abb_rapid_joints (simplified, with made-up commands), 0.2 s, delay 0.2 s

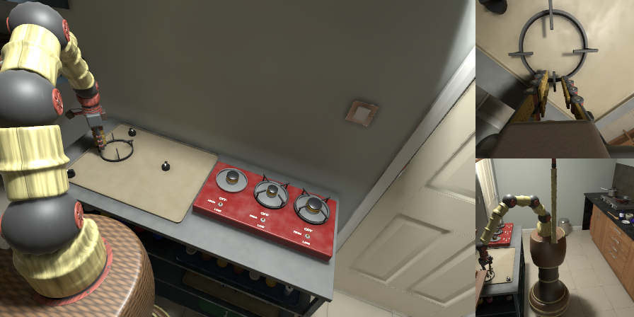R joints -33 35 32 75 0 37 79, 572 347 67, 0 0 -100, -73 -69 0, 26. Torso joints 304. Base. Camera -166 -377 912, 72 11 -68, 28 -95 14
MoveAbsJ [-32.6,34.6,32.3,75.2,-0.1,37.4,79.4], v10, fine, tool0;
g_MoveTo 26.1;
Set_torso [304.2];
Set_base [0.0,0.0,0.0];

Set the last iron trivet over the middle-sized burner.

MoveAbsJ [-32.5,35.0,32.6,75.1,0.5,36.6,78.8], v10, fine, tool0;
g_MoveTo 0.2;
